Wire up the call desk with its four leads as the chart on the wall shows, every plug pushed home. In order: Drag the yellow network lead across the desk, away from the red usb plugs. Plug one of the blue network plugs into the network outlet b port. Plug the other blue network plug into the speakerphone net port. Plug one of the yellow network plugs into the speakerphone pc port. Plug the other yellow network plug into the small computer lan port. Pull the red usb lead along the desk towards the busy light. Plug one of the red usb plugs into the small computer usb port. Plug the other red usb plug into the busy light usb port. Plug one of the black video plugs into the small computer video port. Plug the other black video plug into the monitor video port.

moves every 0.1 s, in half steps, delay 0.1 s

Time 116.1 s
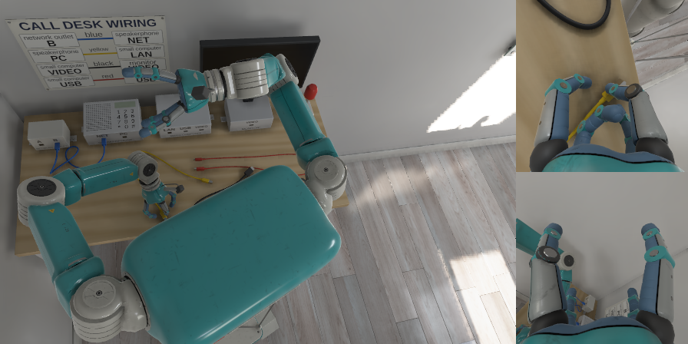C563 R466642349405508471471504596126t500427623i572500623m500572623r428500623e542686411 L464794352523593471557463427000t500515624i528500623m500517579r465500623e406710322

hold
L497498498495506497500
L493498496491510495500
L494498494491512492500
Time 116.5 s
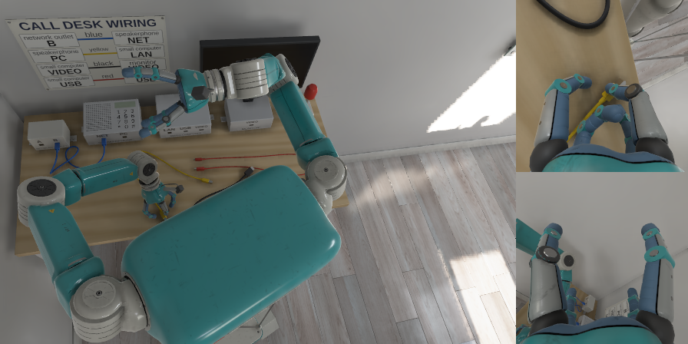C563 R466641349405508471471504596126t500427623i572500623m500572623r428500623e542686411 L463794351523592469555461426000t500515624i528500623m500517579r465500623e406710322

L494498494489514491500
L494500494490514494500
L494502494491512495500
L494502494491512495500
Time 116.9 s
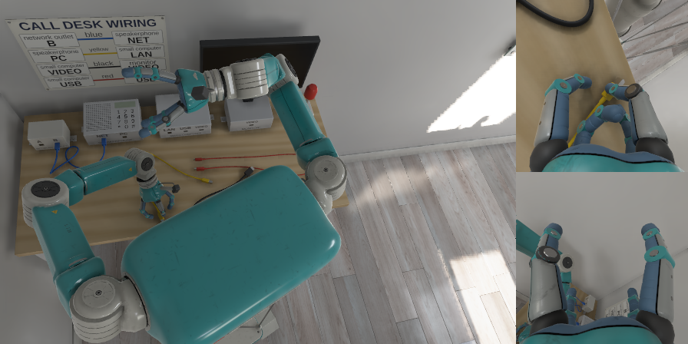C563 R466642349405508471471504596126t500427623i572500623m500572623r428500623e542686411 L462795350525588459546452425000t500515624i528500623m500517579r465500623e408713323

L496502495490512494500
L496504495490512494500t500499499
L497504494490512497500
L500500496494508499500
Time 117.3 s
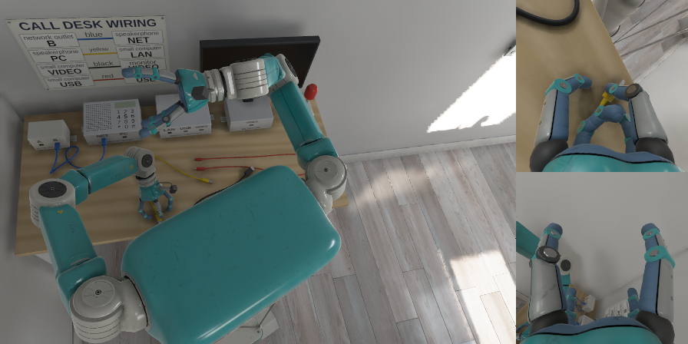C563 R466642349405508471471504596126t500427623i572500623m500572623r428500623e542686411 L460796349525583451537445425000t500515623i528500623m500517579r465500623e411715324

hold
hold
L501488498506500501500
L501480498513498505500t500501501
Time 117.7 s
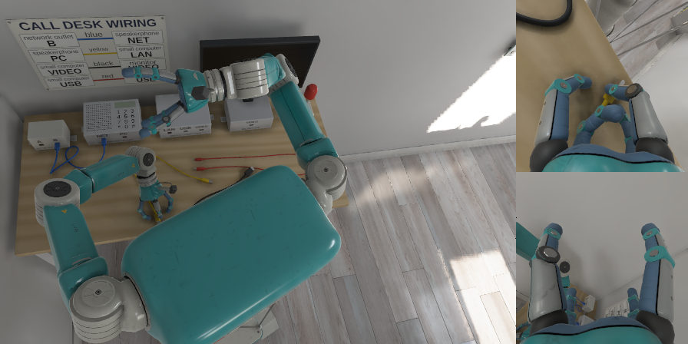C563 R466641349405508471471504596126t500427623i572500623m500572623r428500623e542686411 L460796349523582447534442426000t500514623i528500623m500517579r465500623e413716325

L502480497518498508500
L503484495523498511500
L501486494525496512500
L501486494525496512500
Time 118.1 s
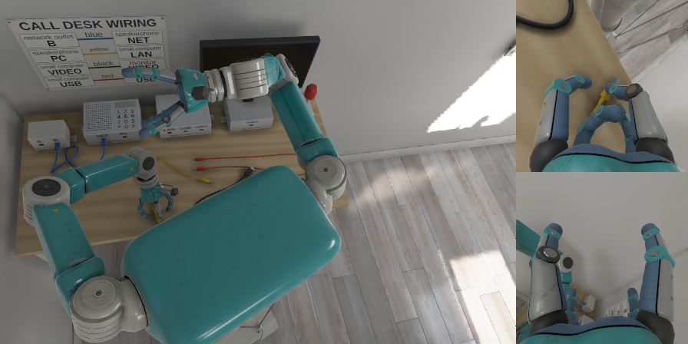C563 R466642349405508471471504596126t500427623i572500623m500572623r428500623e542686411 L460793349519589459537455419000t500515623i528500623m500517579r465500623e408710323

L501488494522496510500
L502490497518498508500
L502494497510500506500
L501496498503500502500
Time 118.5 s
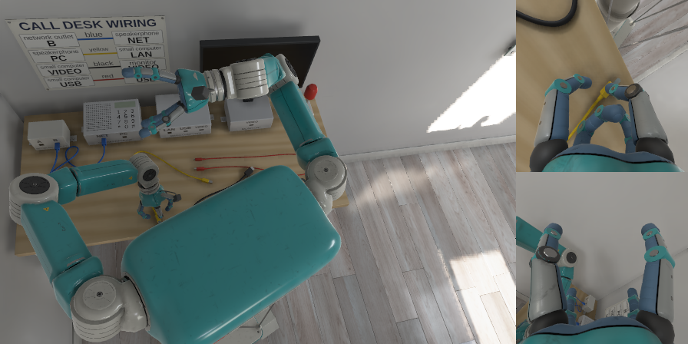C563 R466642349405508471471504596126t500427623i572500623m500572623r428500623e542686411 L461791348512596475542472414000t500515624i528500623m500517579r465500623e404705322

hold
hold
Li493500500r509500500
Lr511500503
Li494500500r511500502
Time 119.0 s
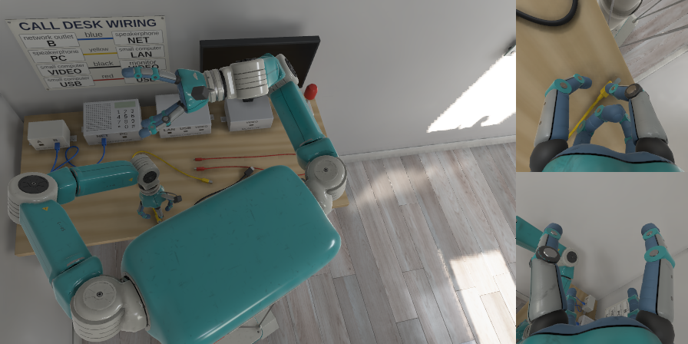C563 R466642349405508471471504596126t500427623i572500623m500572623r428500623e542686411 L461791348512597477543474413000t500515624i527500623m500517579r466500623e404704322

Lr513500501
Lr514500498
hold
hold
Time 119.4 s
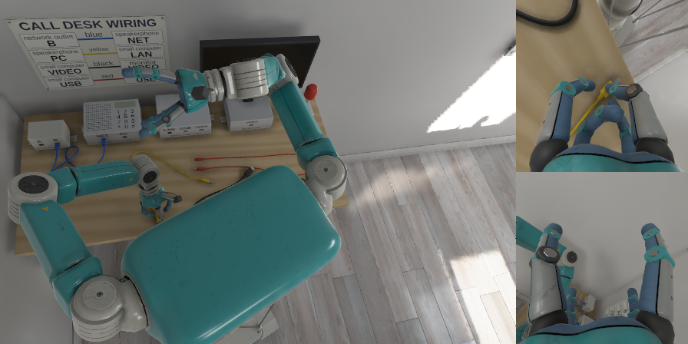C563 R466642349405508471471504596126t500427623i572500623m500572623r428500623e542686411 L461791348512596476543474413000t500515624i522500623m500517579r480500625e404704322

hold
hold
L502504497503498502500
L503508495
